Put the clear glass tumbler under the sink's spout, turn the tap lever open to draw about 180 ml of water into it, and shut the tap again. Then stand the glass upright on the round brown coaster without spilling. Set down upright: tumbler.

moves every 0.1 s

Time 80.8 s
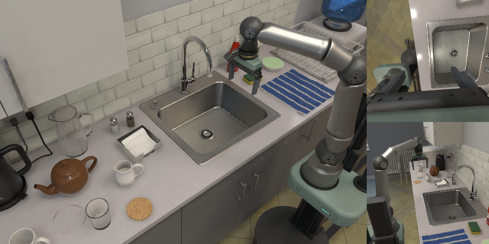C544 R559683495500600500437500578110e643648472

hold
B505500500
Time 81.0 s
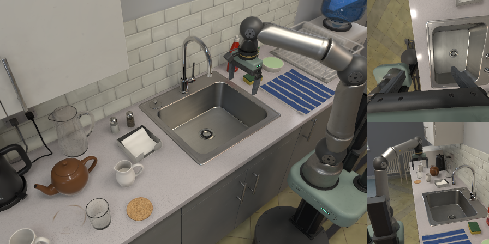C544 R559683495500600500437500578110e643648472

B516500500
B531500500
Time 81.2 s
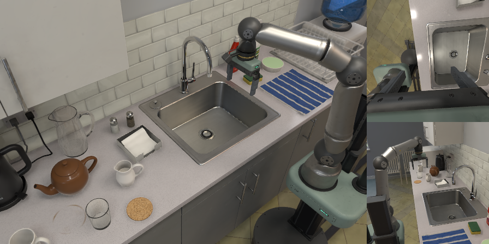C544 R556683493500600500437500578110e641648470

B545500500
B553500500
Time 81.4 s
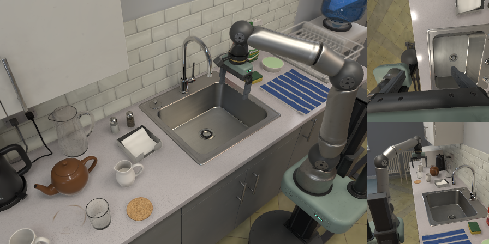C544 R547683486500600500437500578110e634648464

B556499500
B553499500
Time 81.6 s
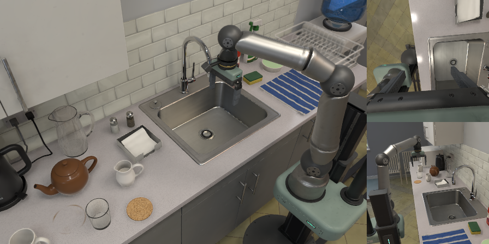C544 R537683478500600500437500578110e624648456

B545500500
B533500500
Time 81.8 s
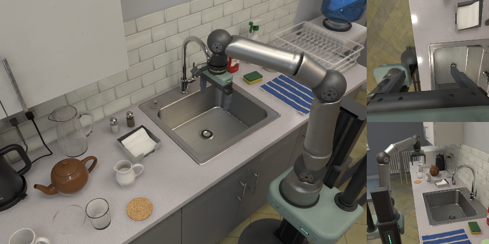C544 R530683472500600500437500578110e615648450

B518500500
hold
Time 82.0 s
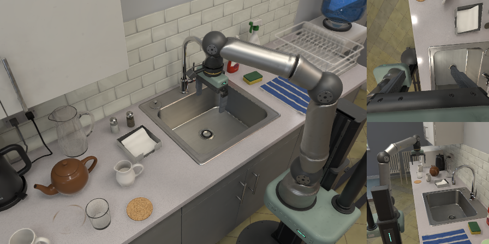C544 R527684470500600500437500578110e612648447

hold
hold
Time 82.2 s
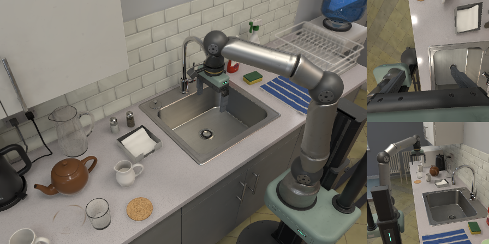C544 R528683471500600500437500578110e612648447

hold
hold
hold
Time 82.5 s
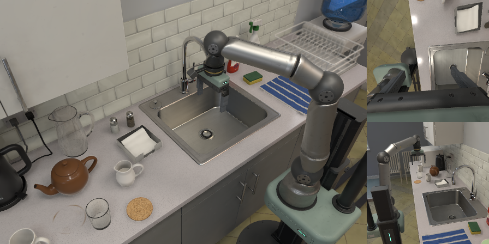C544 R528683471500600500437500578110e612648447

R496502497500501501500
R490506492499501502500
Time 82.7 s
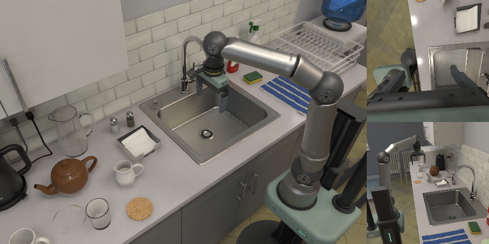C544 R527684470499600500438499579110e612648447

R481511485498502503500
R473515480498504504500
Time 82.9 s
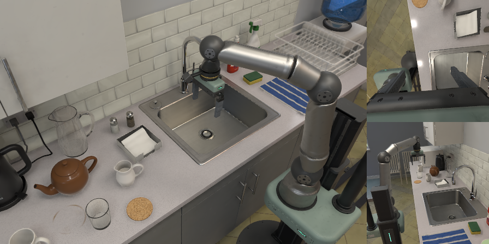C544 R522687466497600498440499580110e611649447

R466519475498505505500
R462522471497506506500
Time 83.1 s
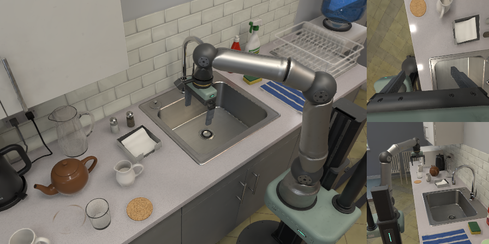C544 R514691460493600497443498582110e607649448

R460523470497506506500
R461522470497506506500
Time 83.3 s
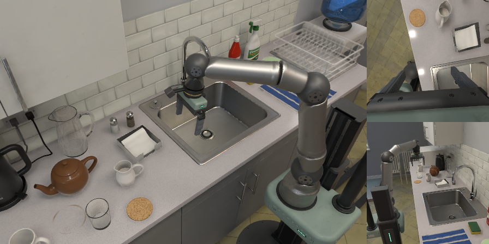C544 R505696454488599495447498585110e603650448

R460522470497506507500
R460522470497505507500
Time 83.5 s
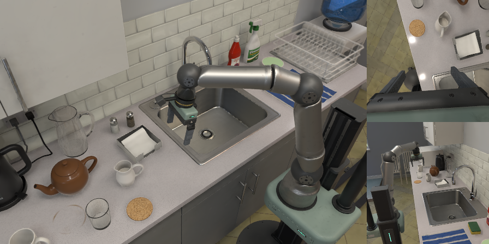C544 R497701447483598494451497587110e598651449

R460522470497505507500
R460522470497506507500
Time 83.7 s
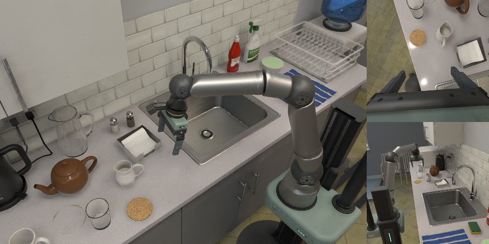C544 R488706440478597492455497589110e593653448

R460522470497506507500
R460522471497506507500
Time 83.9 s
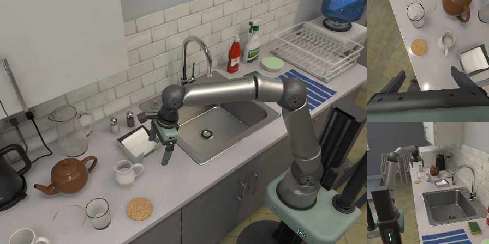C544 R479711433473596491459497591110e587655448

R460522471497506507500
R460521471497506507500e471514496
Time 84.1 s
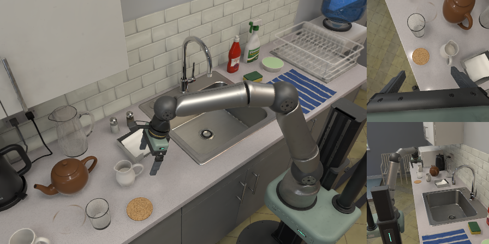C544 R471716427468594490464497593110e580658446

R460522471497506507500
R460522471497505507500
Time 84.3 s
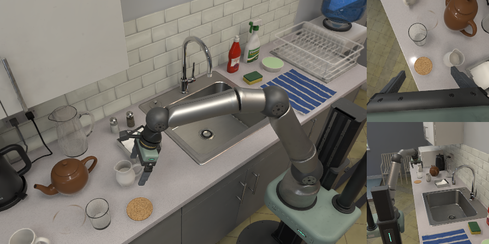C544 R462721420463592490468498595110e574661445

R460522471497505506500
R460523473497506506500
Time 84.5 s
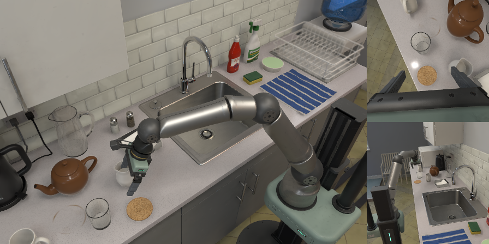C544 R453726414459591489472499596110e567666442

R460525474497506506500
R462527476498505506500
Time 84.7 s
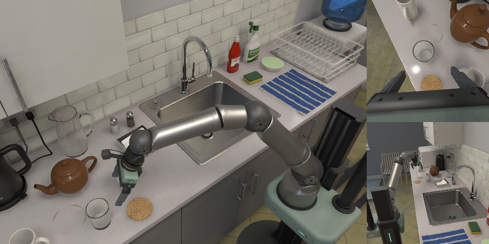C544 R445732408455589489476500597110e560671439

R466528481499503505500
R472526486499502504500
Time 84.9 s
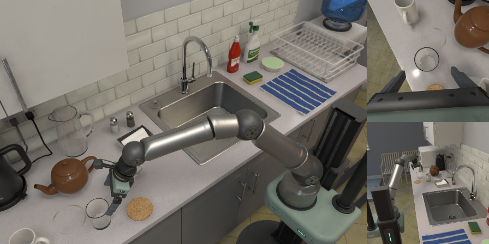C544 R438738404452587489478500597110e554677435

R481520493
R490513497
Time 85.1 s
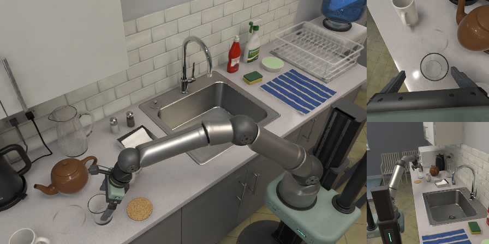C544 R434742402451587489479500598110e550681433

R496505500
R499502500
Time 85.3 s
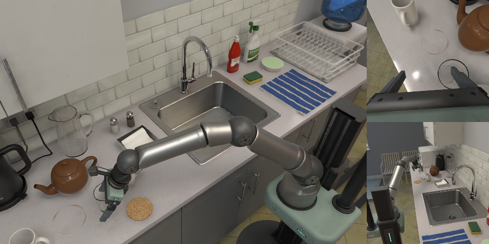C544 R434743402451587489478500598110e549683433

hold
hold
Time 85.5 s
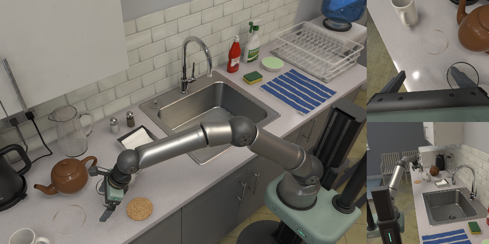C544 R434743402451587489478500598110e549683433

hold
hold
R501500504500498500500
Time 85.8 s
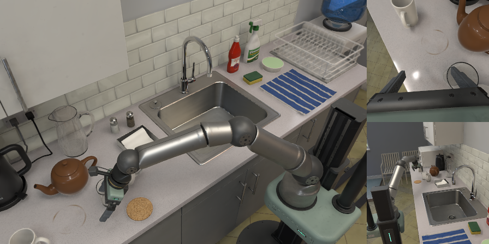C544 R434743402451587489478500598110e549683433

R501500510500496500500
R502500519500492500500
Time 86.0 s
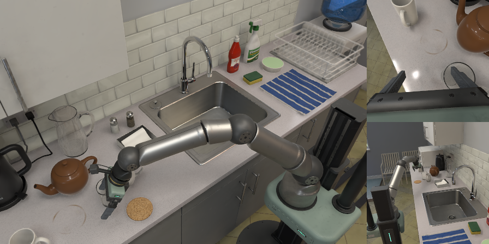C544 R434743405452587487474500597110e549682435

R503501526500488500500
R504501533500485500500
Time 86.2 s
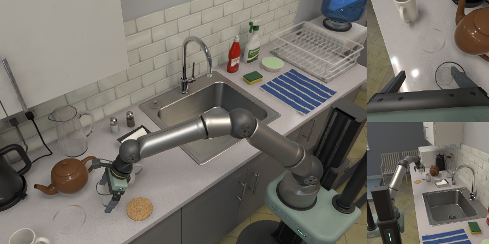C544 R435743412453587482464500593110e550681441

R504502535500483500500
R504502534500484500500
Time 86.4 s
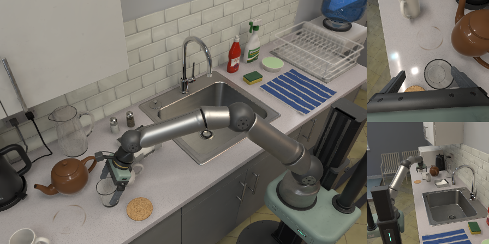C544 R436743420456587477452500588110e550681448

R504501529500486500500
R503501520500490500500
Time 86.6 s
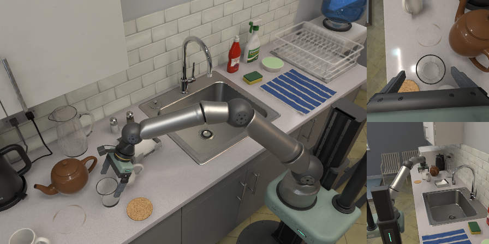C544 R437744425458586472444499583110e550682454

R502501513500494500500
R501500505
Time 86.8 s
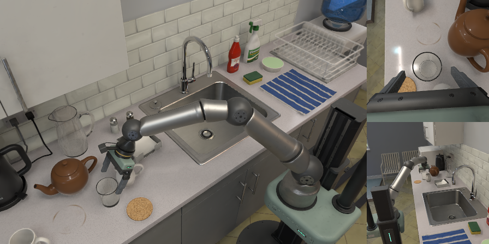C544 R437744428459587471441500581110e550682457

R500499501500499500500
hold
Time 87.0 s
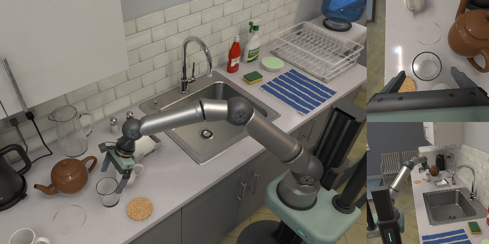C544 R437744427459587471441500581110e550682458

hold
R498504499
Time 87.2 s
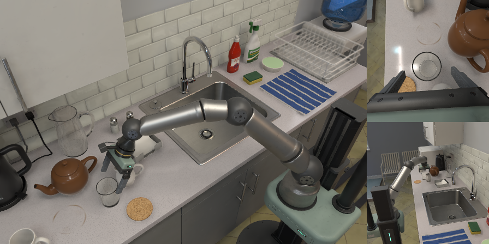C544 R437744427459586471441500581110e550682458

R496509497
R493517495
